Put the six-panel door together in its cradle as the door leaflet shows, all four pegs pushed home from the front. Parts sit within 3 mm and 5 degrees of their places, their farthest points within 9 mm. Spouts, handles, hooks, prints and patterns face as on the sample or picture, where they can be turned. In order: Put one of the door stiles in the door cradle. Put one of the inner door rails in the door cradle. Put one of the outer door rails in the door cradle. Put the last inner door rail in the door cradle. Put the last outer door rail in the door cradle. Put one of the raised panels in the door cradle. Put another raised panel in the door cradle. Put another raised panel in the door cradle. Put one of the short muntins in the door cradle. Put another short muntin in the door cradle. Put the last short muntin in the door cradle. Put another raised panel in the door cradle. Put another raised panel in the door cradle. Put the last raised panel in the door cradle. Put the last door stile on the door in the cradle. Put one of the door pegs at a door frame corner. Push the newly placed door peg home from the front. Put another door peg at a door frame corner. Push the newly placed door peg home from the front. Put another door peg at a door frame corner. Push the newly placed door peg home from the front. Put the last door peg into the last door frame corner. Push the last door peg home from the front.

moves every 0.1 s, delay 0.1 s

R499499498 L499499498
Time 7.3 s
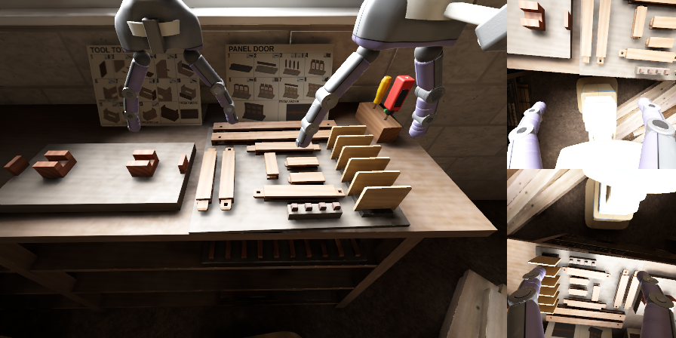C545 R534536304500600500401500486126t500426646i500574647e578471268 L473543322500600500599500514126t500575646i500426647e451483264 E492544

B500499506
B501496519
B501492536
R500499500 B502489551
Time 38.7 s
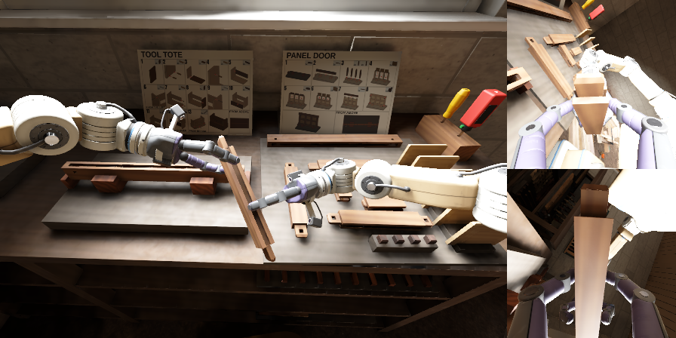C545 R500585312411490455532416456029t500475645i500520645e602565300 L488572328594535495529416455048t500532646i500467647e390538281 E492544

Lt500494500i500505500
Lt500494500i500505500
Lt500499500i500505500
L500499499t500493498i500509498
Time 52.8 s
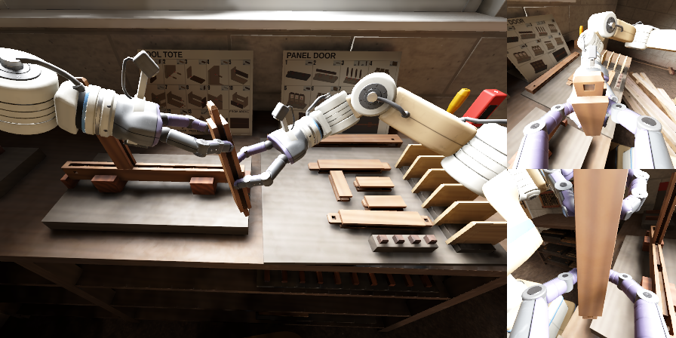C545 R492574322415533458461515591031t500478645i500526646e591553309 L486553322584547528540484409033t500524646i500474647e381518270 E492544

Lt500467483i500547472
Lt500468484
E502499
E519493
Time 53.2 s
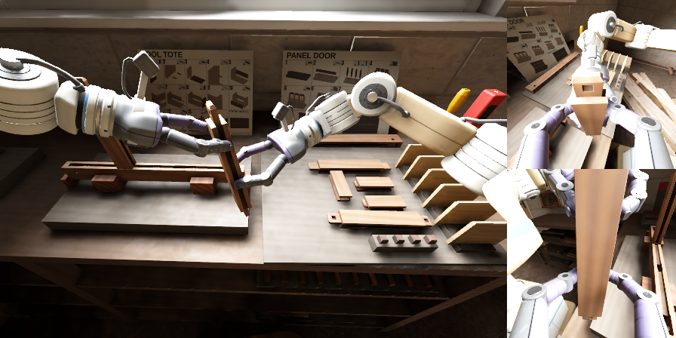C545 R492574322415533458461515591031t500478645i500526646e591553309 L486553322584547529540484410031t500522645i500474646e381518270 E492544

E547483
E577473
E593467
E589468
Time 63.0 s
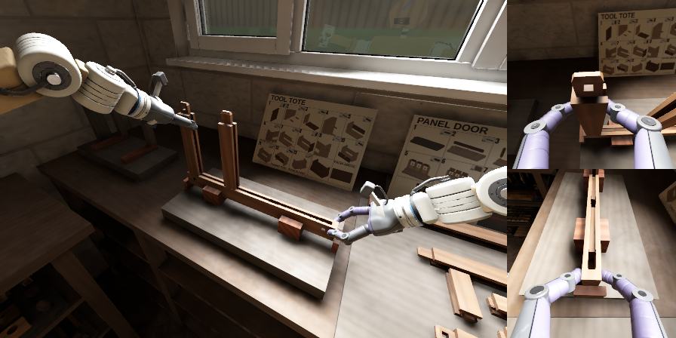C535 R550603338438570535549500587020t500481645i500517645e611553262 L454558392539559571587501451031t500522645i500474646e387524304 E520534

Rt500496500i500504500 L501498498501500500500t500504500i500497500
Rt500493500i500508500 Lt500511500i500491500
R500498498t500492501i500508501 L500497498t500514500i500489500
R504494496t500496501 L499494494t500510501i500493500
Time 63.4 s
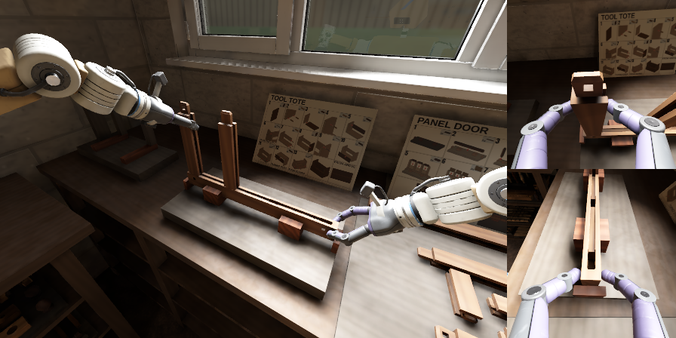C535 R550603338438570535549500587029t500476645i500522646e611553262 L454558391539558571587501451042t500528645i500470646e387524304 E520534

R509489493 L496491489t500504501
R514482490 L492485482e493495491
R519478488 L489481477
R516480489t500499500 L491483479
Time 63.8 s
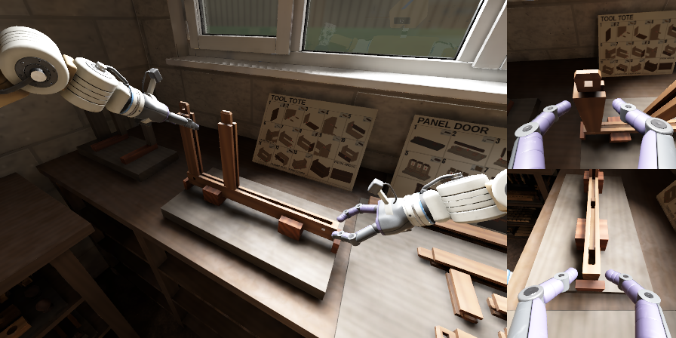C535 R554599336438570535550500587039t500472646i500527646e614551259 L452555387539558571587502451059t500538646i500463646e384523301 E520534

R511487492 L494489487
L497494494
R502498498
hold
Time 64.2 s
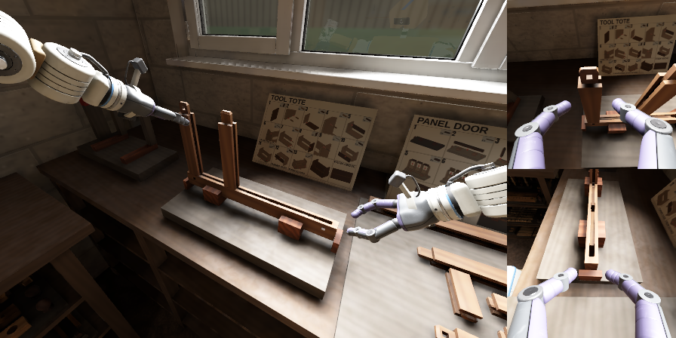C535 R559593334438570535549500587040t500471646i500527646e618548257 L448550382539558571587502451058t500538646i500463646e381523298 E520534

hold
B500499501
B498492504
B494479511
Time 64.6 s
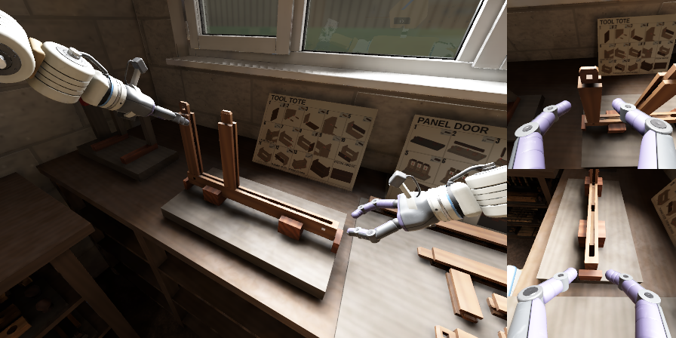C535 R559593333438570535549500587040t500471646i500527646e618548257 L448550382539558571587502451058t500538646i500463646e382523298 E520534

B489465520
B487454526
R501498497 B485446529
B485447529
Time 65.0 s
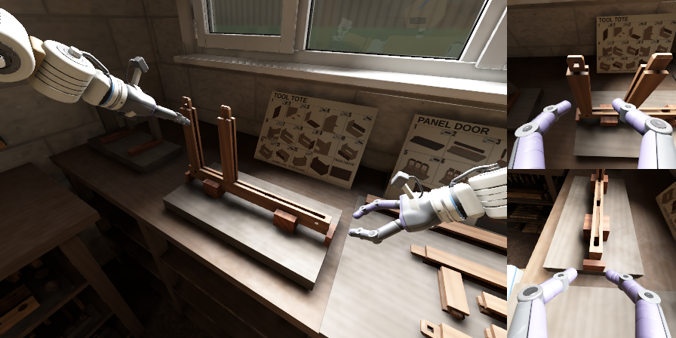C535 R560593333438570535549500587040t500471646i500527646e620548255 L449550381539558571587502451058t500538646i500463646e383522297 E520534

B486450528
B488458523
B491469517
B495485509
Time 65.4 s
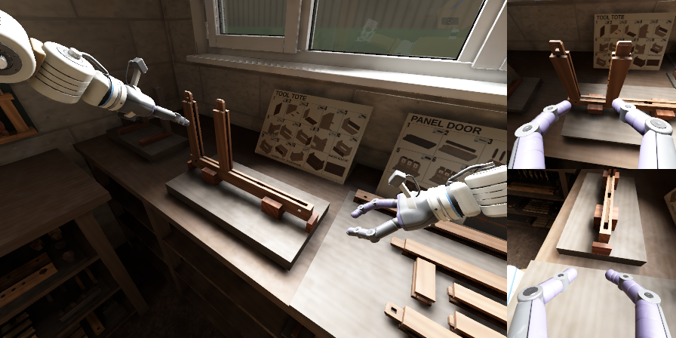C534 R558593334438570535549500587040t500471646i500527646e617548257 L448550382539558571587502451058t500538646i500463646e381523298 E520534

hold
hold
hold
R501498497500500500500
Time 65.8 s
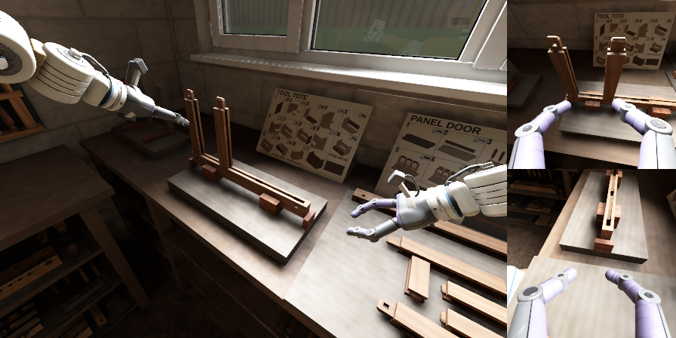C535 R559593334438570535549500587040t500471646i500527646e618548257 L448550382539559571587501451058t500538646i500463646e382523298 E520534

R502499497
hold
hold
R506500498t500498500i500503500
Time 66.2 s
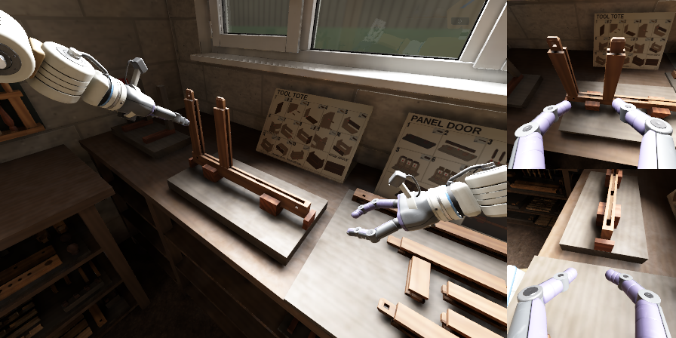C535 R559593333438570535549500587040t500471646i500527646e618548257 L448550382539558571587502451058t500538646i500463646e381523298 E520534

R515500497499501499500t500493500i500508500
R527502495498502497500i500507500
R538504493498502496500
R550506492497503495500
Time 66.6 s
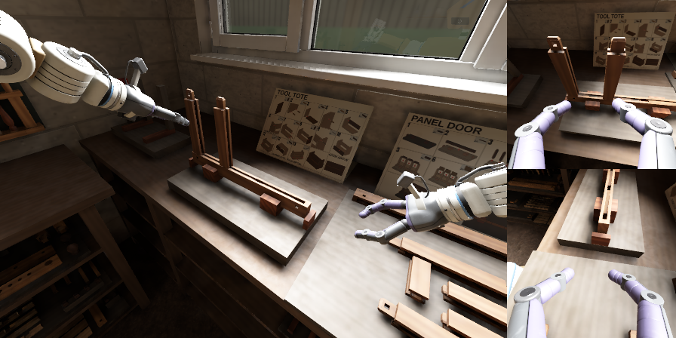C535 R565594333440572535551500586051t500466646i500533646e619547255 L448550382539558571587502451058t500538646i500463646e382523298 E520534

R556507492496503494500
R559507492496503493500e501483499
R558507492496503493500e498479502
R557507492496504494500e493480505
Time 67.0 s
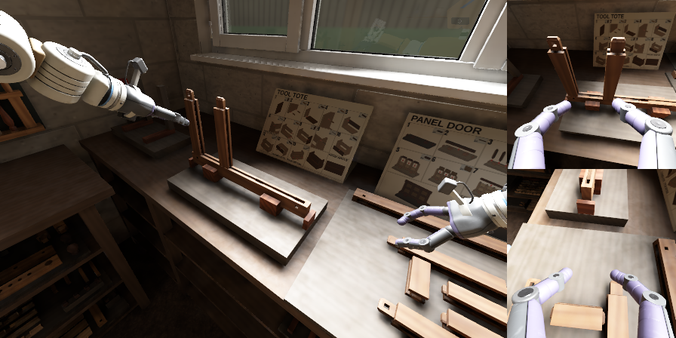C535 R589598330448578533554501584054t500464646i500535646e622542252 L448550382539558571587502451058t500538646i500463646e381523298 E520534

R553507493496504494500e487483512
R545509494497503494500
R532510495498502495500
R516511496
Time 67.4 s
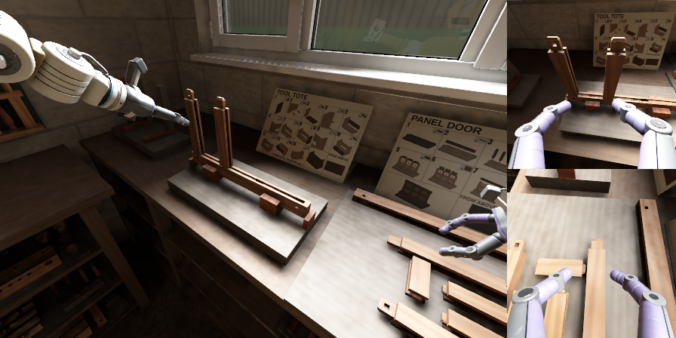C535 R612602328456584531558500581054t500464646i500535646e619535255 L448550382539558571587502451058t500538646i500463646e381523298 E520534

R506512497
R500508498
hold
hold
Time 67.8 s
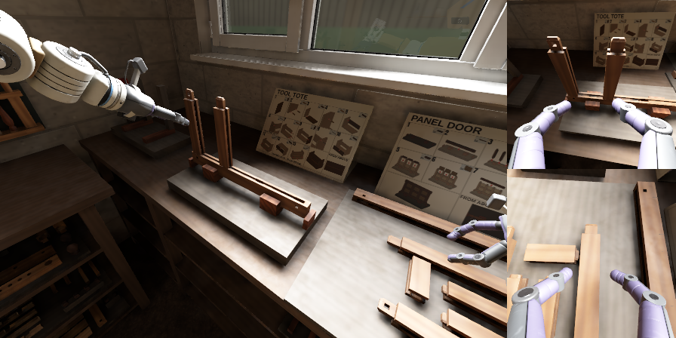C535 R617606327458585531559500581054t500464646i500535646e616537258 L448550382539558571587502451058t500538646i500463646e381523298 E520534

hold
hold
R499499497
R498499496
hold
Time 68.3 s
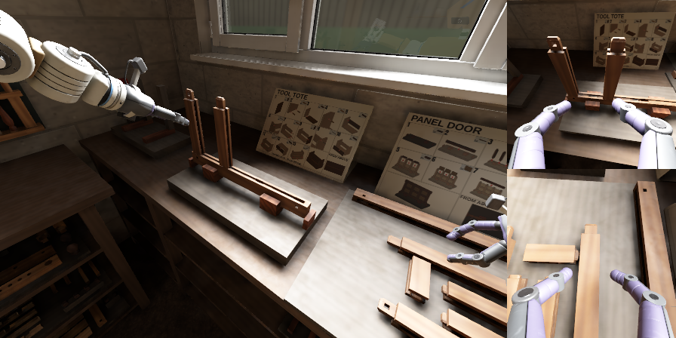C535 R617606327458585531559500581054t500464646i500535646e617537258 L448550382539558571587502451058t500538646i500463646e381523298 E520534

hold
hold
R498506497
R498515496
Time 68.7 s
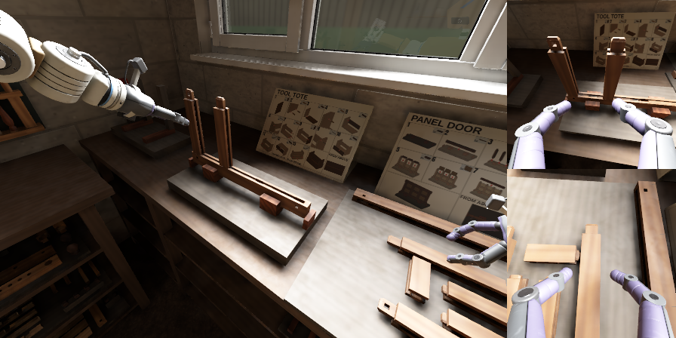C535 R617607327458585531559500581054t500464646i500535646e617537257 L448550382539558571587502451058t500538646i500463646e381523298 E520534

R499523496
R499526496500501500500
R499522497
R500516497
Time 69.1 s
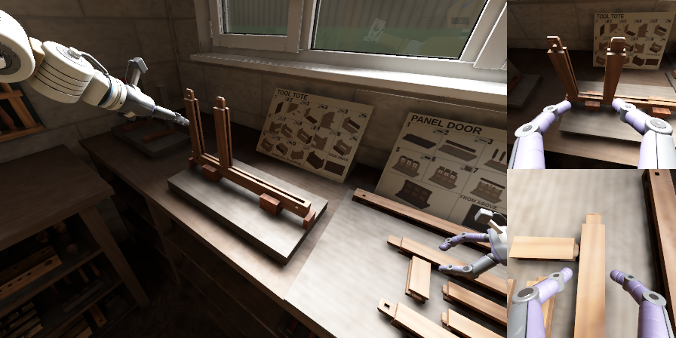C535 R616617326458585531560500580054t500464646i500535646e618543257 L448550382539559571587502451058t500538646i500463646e381523298 E520534

R499507498
hold
R499499497
R499499497
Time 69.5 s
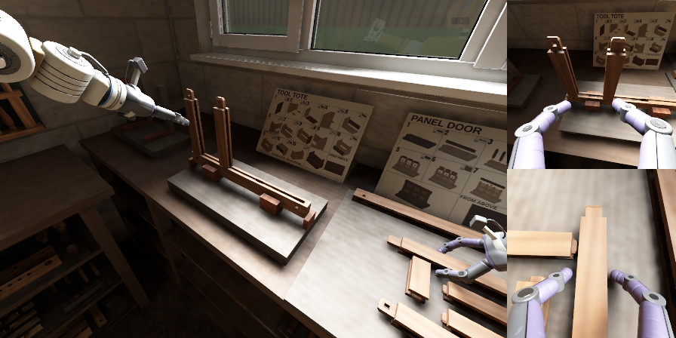C535 R616620326458585531560500580054t500464646i500535646e617546257 L448550382539558571587502451058t500538646i500463646e381523298 E520534

Rt500505500i500495500
hold
Rt500505500i500495500
Rt500505500i500495500
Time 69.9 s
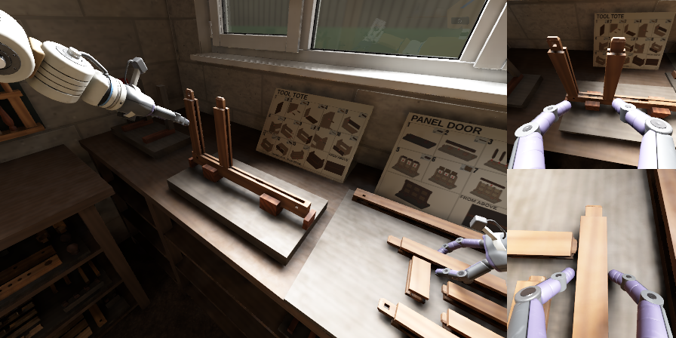C535 R616620326458585531560500580046t500469646i500531647e617546257 L448550382539558571587502451058t500538646i500463646e381523298 E520534

Rt500505500i500495500
Rt500505500i500495500
Rt500505500i500495500
Rt500505500i500501500
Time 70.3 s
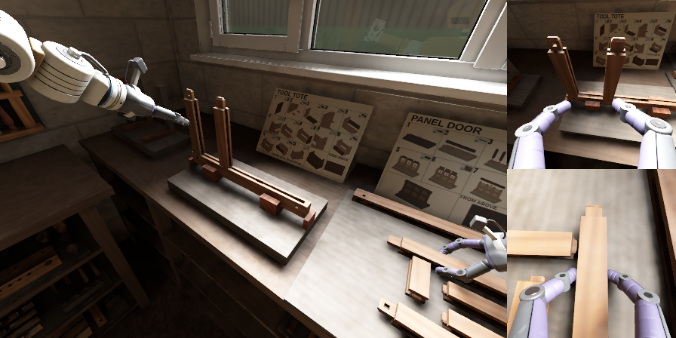C535 R616620326458585531560500580036t500474646i500526647e618546257 L448550382539558571587502451058t500538646i500463646e381523298 E520534

Rt500510497i500485496
Rt500521492i500469487
Rt500529486i500455476
Rt500529486
Rt500523490i500465484
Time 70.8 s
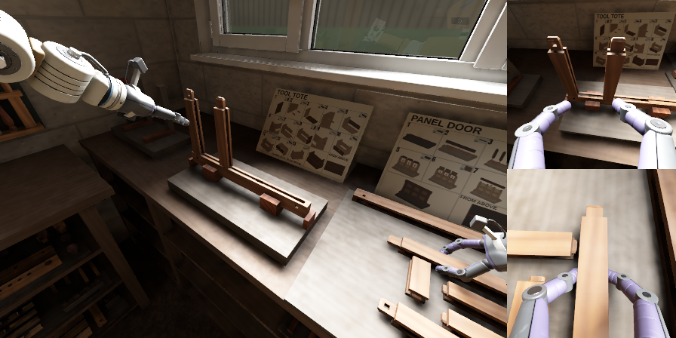C535 R616620326458585531560500580029t500478645i500523646e618546257 L448550382539558571587502451058t500538646i500463646e381523298 E520534

Rt500516494i500474490
Rt500513496i500479493
Rt500513495
hold
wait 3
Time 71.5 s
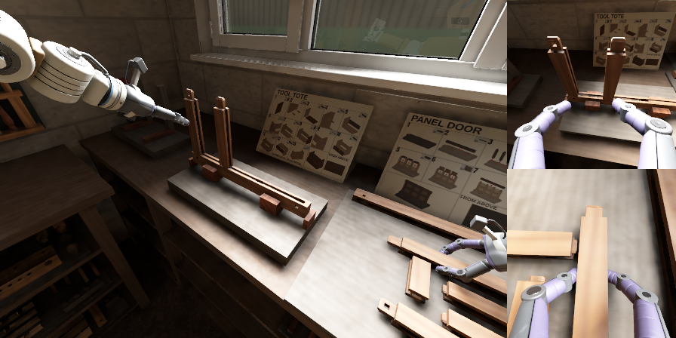C535 R616620326458585531560500580030t500477646i500523646e618546257 L448550382539558571587502451058t500538646i500463646e381523298 E520534

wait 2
R499492498 L505498495500502499500t500504500i500496500
R499484498 L512499490499506498500
R498471497 L521499482497511496500i500496500
R495462497500499502500 L531499475496515493500
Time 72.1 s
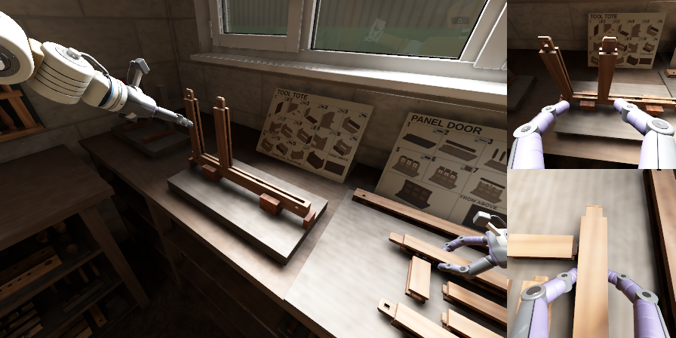C535 R616616326458585531560500580030t500477645i500524646e618544257 L452550379544559568584499446064t500541646i500460646e381523298 E520534

R482463498500498508500t500518493i500474490 L540500469495519491500
R467469499501497515500t500521492i500470487 L545501466494522490500
R455475499501496521500t500524490i500465484e501499498 L547501464494524490500
R448478498501495525500t500527487i500461480e504506497 L549501464494525490500
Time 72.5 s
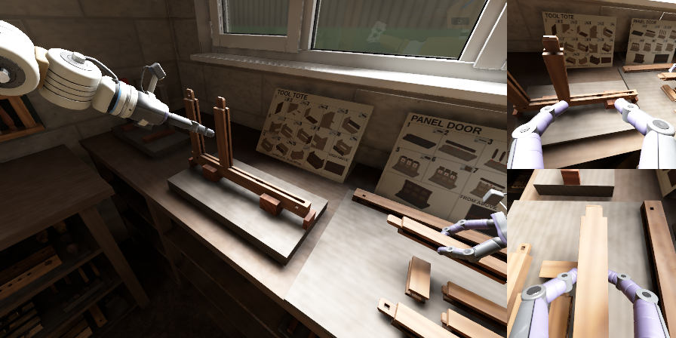C535 R607601327445578530557508582030t500477645i500523646e618538257 L470551366568556547564484425066t500542646i500459646e381525298 E520534

R443478498502494527500t500530485i500458476e501514500 L550501463494525490500
R443478499502495527500t500531485i500456475 L549501464494524490500
R442478499502495527500t500530485 L549501464493524489500e521502520
R441478499502494528500 L548502465493524489500
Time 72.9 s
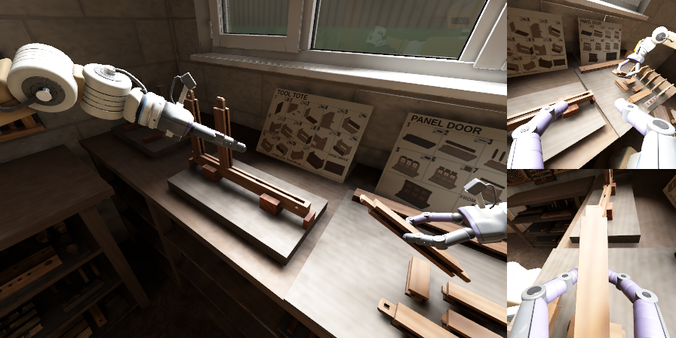C535 R582592327417550526543526586029t500478645i500523646e619543256 L492552349587548514531470410066t500542646i500459646e385527304 E520534

R441478499502494528500 L544503469495520491500
R440478499502495528500 L538503475496516493500
R441478499502495527500 L527503484498509495500
R441478499502495528500 L518504491
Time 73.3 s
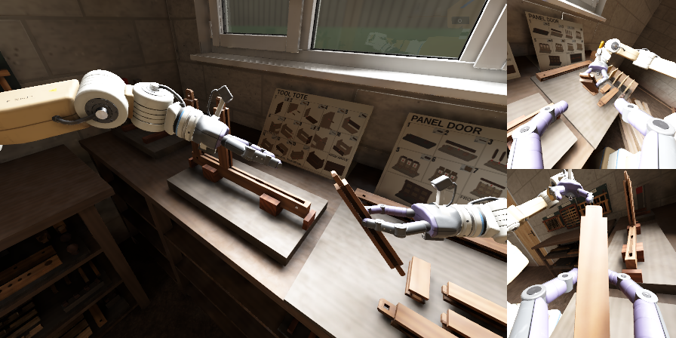C535 R559583327404518520525536590029t500478645i500524646e615557257 L509553338592538488504461408066t500542646i500459646e396529312 E520534

R447480499502496525500 L508501497
R455483499502497521500 L502499498500500500500
R468488498501498515500
R481492498500498509500
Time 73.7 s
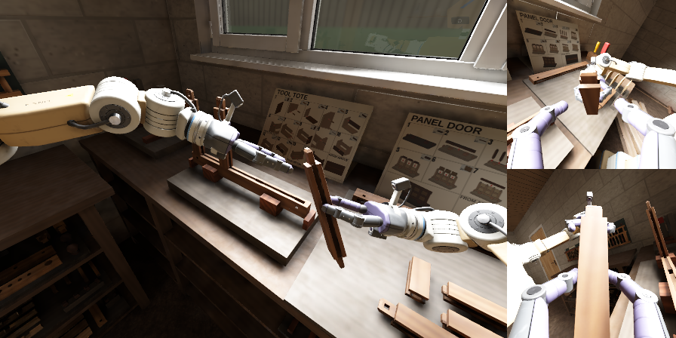C535 R534573328403478513503540592029t500478645i500524646e603571261 L514554336592536485500461408066t500542646i500459646e399530314 E520534

R491495498500499505500
hold
hold
hold
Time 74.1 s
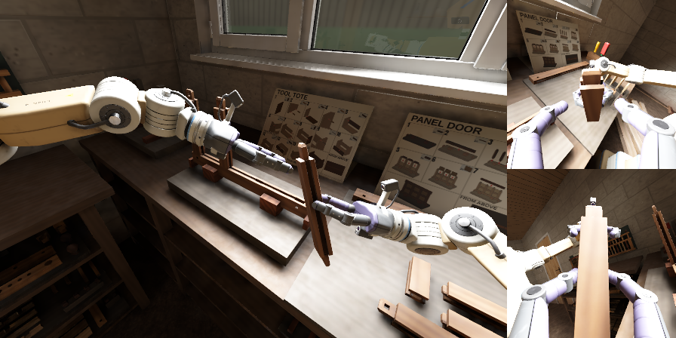C535 R531572328405472512500540592029t500478645i500524646e598574262 L514554336592536485500461408066t500542646i500459646e399530314 E520534

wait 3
R501498498
hold
hold
R500498497
hold
L503500498t500495500i500505500
L508502496500499500500
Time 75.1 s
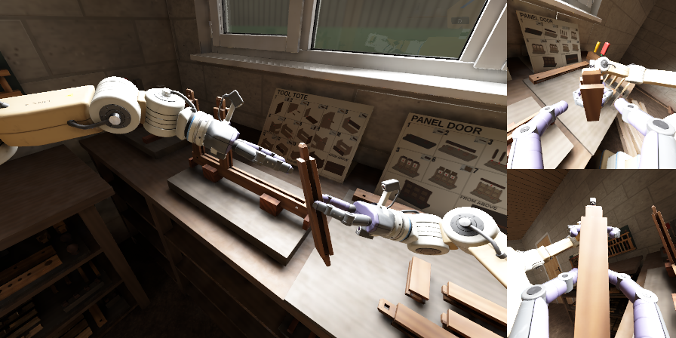C535 R531572328405473512500540592029t500478645i500524646e599573262 L514554336592536485500461408066t500542646i500459646e399530314 E520534

L516505495500498501500t500495500i500505500
L525509493t500495500i500505500
L526509493500499501500t500495500i500505500
L520507495t500495500i500505500
